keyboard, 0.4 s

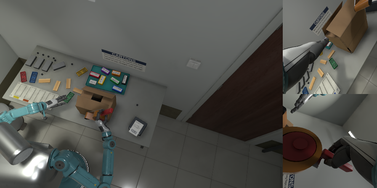R -147 1379 463, 19 14 97, -72 -66 23, 16, tips 13 30 124, 21 60 125, 4 62 126. L -523 1542 548, 2 100 4, -62 4 -78, 30, tips 55 -104 74, 27 -144 97, 4 -154 102. Base. Camera 1758, 7 91 40, 100 -8 0

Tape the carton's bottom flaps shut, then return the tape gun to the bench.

R> a52 r55 w37 i3 q8 j12 x15 thumb 1 -1 0 index 1 1 0 L> d82 r14 w37 i12 q2 l6
